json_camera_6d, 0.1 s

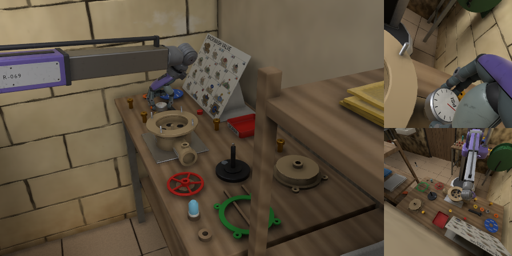R -124 -90 1388, 4 87 49, -100 4 1, 43, tips 15 17 122, 24 76 123, 6 75 123, -8 31 77, -18 32 69. Base. Camera 694, -4 -87 -49
{"arm": {"position": [-0.124, -0.090, 1.388], "rotation": [0.015, 0.486, -0.874, -0.999, 0.042, 0.006], "gripper": 0.043, "thumb": [0.015, 0.017, 0.122], "index": [0.024, 0.076, 0.123], "middle": [0.006, 0.075, 0.123], "ring": [-0.008, 0.031, 0.077], "little": [-0.018, 0.032, 0.069]}, "base": [0.000, 0.000, 0.000]}

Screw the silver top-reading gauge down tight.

{"arm": {"position": [-0.124, -0.090, 1.388], "rotation": [-0.046, 0.488, -0.872, -0.998, 0.012, 0.059], "gripper": 0.028, "thumb": [0.018, 0.049, 0.112], "index": [0.022, 0.056, 0.119], "middle": [0.006, 0.056, 0.117], "ring": [-0.008, 0.030, 0.073], "little": [-0.016, 0.031, 0.065]}, "base": [0.000, 0.000, 0.000]}
